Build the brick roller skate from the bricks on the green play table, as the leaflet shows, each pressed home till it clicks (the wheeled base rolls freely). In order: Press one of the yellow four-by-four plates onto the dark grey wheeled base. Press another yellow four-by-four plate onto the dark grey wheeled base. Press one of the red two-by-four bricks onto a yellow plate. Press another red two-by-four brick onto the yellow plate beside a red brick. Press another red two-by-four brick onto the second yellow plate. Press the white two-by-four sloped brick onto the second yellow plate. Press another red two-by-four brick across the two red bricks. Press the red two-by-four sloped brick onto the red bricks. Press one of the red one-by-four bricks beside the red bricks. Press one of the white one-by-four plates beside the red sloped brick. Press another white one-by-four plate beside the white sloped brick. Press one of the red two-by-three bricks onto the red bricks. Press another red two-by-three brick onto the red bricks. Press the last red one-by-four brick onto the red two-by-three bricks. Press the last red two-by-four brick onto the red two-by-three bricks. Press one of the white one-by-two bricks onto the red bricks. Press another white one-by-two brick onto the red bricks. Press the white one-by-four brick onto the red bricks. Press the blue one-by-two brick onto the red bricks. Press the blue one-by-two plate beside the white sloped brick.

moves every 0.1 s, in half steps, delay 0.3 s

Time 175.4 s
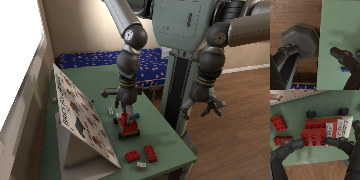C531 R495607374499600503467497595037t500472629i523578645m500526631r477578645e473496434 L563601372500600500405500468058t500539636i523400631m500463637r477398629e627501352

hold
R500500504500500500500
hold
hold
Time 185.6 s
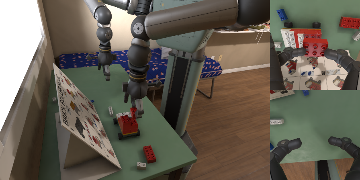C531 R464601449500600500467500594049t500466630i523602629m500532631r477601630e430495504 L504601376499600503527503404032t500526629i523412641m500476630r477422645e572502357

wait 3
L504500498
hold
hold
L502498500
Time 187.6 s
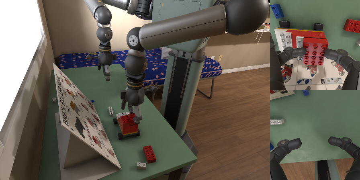C531 R464601449500600500467500594049t500466630i523602629m500532631r477601630e430495504 L502608376500600500532500405032t500526629i523412641m500476630r477422645e568508359

L500504502
L502506500
hold
hold
hold
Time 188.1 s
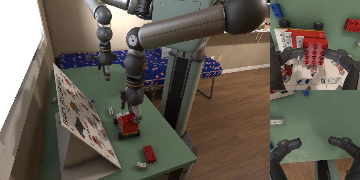C531 R464601449500600500467500594049t500466630i523602629m500532631r477601630e430495504 L502609376500600499532499405032t500526628i523412641m500476630r477422645e567508359

hold
L502506500
L502510500
L502514500
L504518500
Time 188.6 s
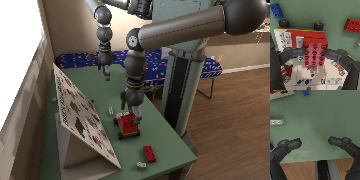C531 R464601449500600500467500594049t500466630i523602629m500532631r477601630e430495504 L502609376500600499532500405033t500526628i523412641m500476630r477422645e567508359

L504522500
R502498500 L504522500
Lt500490497m500517494
hold
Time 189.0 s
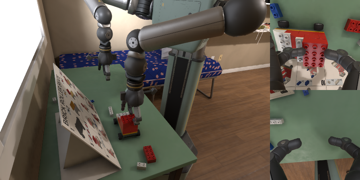C531 R464601449500600500467500594049t500466630i523602629m500532631r477601630e430495504 L502610376500600499532500405033t500526627i523412641m500475629r477422645e567509359

hold
Rt500499501m500501501
Rt500492508m500508507
Rt500479515m500523514
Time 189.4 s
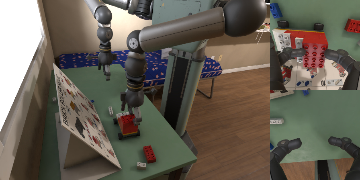C531 R464601449500600500467500594049t500466630i523602629m500532631r477601630e430495504 L502611376499600499532500405033t500527627i523412641m500475628r477422645e567509359

Rt500467514m500533513
Rt500470508m500527508
Rm500519501
Rt500489499m500509500
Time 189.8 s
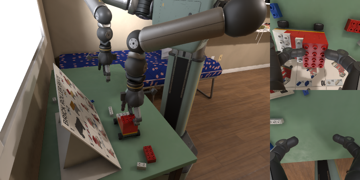C531 R464601449500600500467500594078t500453641i523602629m500549643r477601630e430495504 L502611376499600499532500405033t500527627i523412641m500475628r477422645e567509359

hold
hold
R482504500502512498500t500505500m500496500 L502512500t500494499m500511497
R462508502504526496500t500509500m500492500 L502506500t500499500m500502500
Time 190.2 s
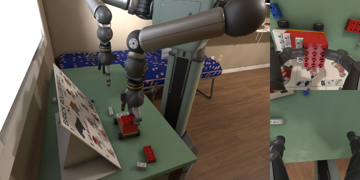C531 R464601449500600500467500594126t500426645i523602629m500574646r477601630e430495504 L502611376499600499532500405033t500527627i523412641m500475628r477422645e567509359

R450512505504532496500t500511500m500490500 L500502502t500501500m500500501
R448512505502534496500t500510499m500490499 L500500502m500499500
R450510505502534496500t500508500m500490500 L500498502t500502500m500498500
R450510505502534498500t500506500m500490500
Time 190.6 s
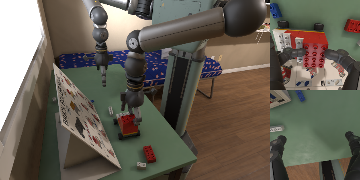C531 R459602449502600501479499598118t500432646i523602629m500568647r477601630e429497506 L502610376500600499532500405033t500527627i523412641m500476628r477422645e567509359

R450512503500536498500t500505500m500489500 Lt500505500i500498499m500495500r500497499
R452512499500534498500t500506499m500490500 L504494502t500506502i500494495m500494502r500488494
R451512497500534498500t500507499m500495500e496520504 L508478501i500491493m500495503r500486492e506484501
R449514493500536500500t500507499m500496500e496522500 L516464498i500489491r500486492e514474497
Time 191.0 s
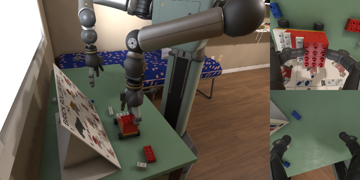C531 R447605450505600502505498600097t500441646i523602629m500555647r477601630e429500512 L501610376500600499532500405037t500528627i523412641m500474628r477422645e567509359

R449514489500536500500t500498500m500496500r500501499 L542464498t500502502i500491493m500498502r500487491e539476484
R450514487500534498500t500504501i500497503m500485499r500499501 L572472495i500494495r500490492e560466478
R452514483500534498500t500499500i500501500m500499500r500501499 L594482492e574464476
R452514481500534498500t500504500m500503500r500502498 L602490494i500498498e580476478
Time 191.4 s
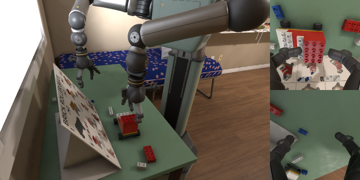C531 R435609449507600500531498595082t500448645i523602629m500548647r477601630e428504515 L504605376500600499532499405048t500534629i523403633m500468631r477406636e569506359

R452518479500534498500t500504499 L604496495e584490479
R453516475498534498500t500504500 L600496496r500493494e590496481
R462516466498536498500r500503497 L602496494e593500486
R471514453498536500500t500501500 L604498493r500496496e594504492
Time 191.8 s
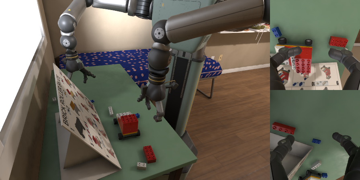C531 R424612445509600498554496584078t500448645i523602630m500544647r477601631e428506512 L524602375499600499532499405050t500535630i523398630m500467632r477402634e584499353

R484510439500532500500i500502498 L602498493e596502498
R493508432498530498500 L600496494e597504504
R500512444498522498500 L588496495502498498500e587506507
R500512466498514498500 L568496497e569506509
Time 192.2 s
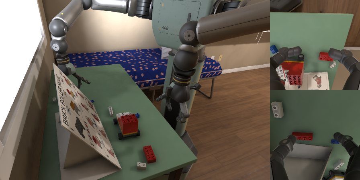C531 R416616436510599495574496567077t500451645i523601631m500546646r477601631e427509505 L545602373499600499532499405049t500535630i523398629m500467632r477398629e605499350

R501510486 L538498500
L512500503
hold
hold
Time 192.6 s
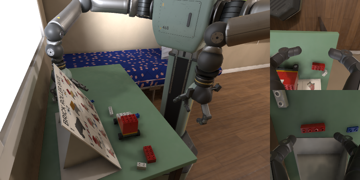C531 R415619425511599493583495555077t500452645i523601631m500546646r477601631e428512494 L563601372500600500532500405049t500535630i523398629m500467632r477398629e625500352

hold
L502498500
R502510500
R502532498
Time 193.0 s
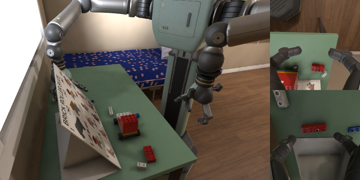C531 R415619425511599492583495555077t500452645i523601631m500546646r477601631e428512494 L563601372500600500532500405049t500535630i523398629m500467632r477398629e626500352

R502546498
R504544498
R504532500
hold
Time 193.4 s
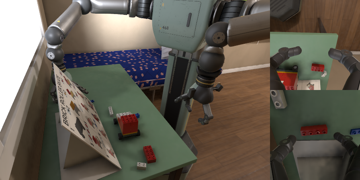C531 R415624425511599493583495555077t500452645i523601631m500546646r477601631e429514493 L563601372500600500532500405049t500535630i523398629m500467632r477398629e627500352

hold
hold
hold
Rt500503500i500502498m500496500r500502498
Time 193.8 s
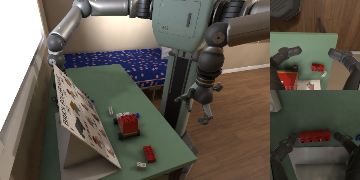C531 R416629424511599492583495555077t500452645i523601631m500546646r477601631e429518491 L563601372500600500532500405049t500535630i523398629m500467632r477398629e626500352

Rt500506500m500493500
Rt500510500m500490500
Rt500510500i500502498m500495500
Rt500504500m500495500
Rt500499500m500498500
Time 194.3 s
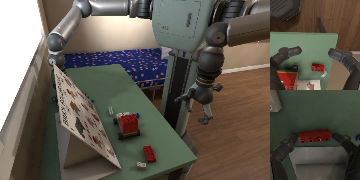C531 R416629424511599492583495555069t500455645i523601631m500542646r477600632e429518491 L563601372500600500532500405049t500535630i523398629m500467632r477398629e627500352

Rt500512498i500501499m500478496r500501499
Rt500526494i500498502m500460487r500498501
Rt500536489i500495504m500451478r500495504
Ri500493505m500453480r500494504
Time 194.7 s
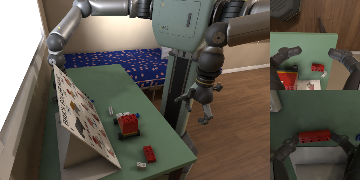C531 R416629424511599492583495555061t500459645i523600632m500538647r477600632e429518491 L563601372500600500532500405049t500535630i523398629m500467632r477398629e627500352

R500488502t500534490i500493505m500454481r500496503
R498468504t500532491i500493505m500456482r500498502
R499456512t500530492i500493504m500458484
R500460524500502502500t500529493i500494504m500460486r500499500
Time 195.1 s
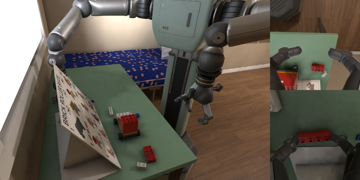C531 R416629424511599492583495555056t500461645i523593637m500535646r477591639e429518491 L563601372500600500532500405049t500535630i523398629m500467632r477398629e626500352

R506466542500504502500t500528493m500461486
R514470559500504500500t500527493i500496502r500497502
R528468557500506500500i500498501m500462487r500495503
R552462541500508500500
